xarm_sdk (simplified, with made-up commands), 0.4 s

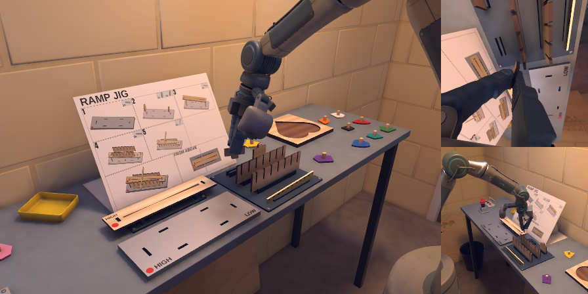R 614 -101 111, 17 14 -97, -77 64 -4, 5. Camera 117 582 505, 57 -71 -42, -78 -63 1
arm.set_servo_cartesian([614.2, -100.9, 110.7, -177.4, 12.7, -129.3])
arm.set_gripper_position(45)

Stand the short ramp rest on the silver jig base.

arm.set_servo_cartesian([572.7, -41.0, 111.3, -179.1, 14.3, -163.6])
arm.set_gripper_position(0)
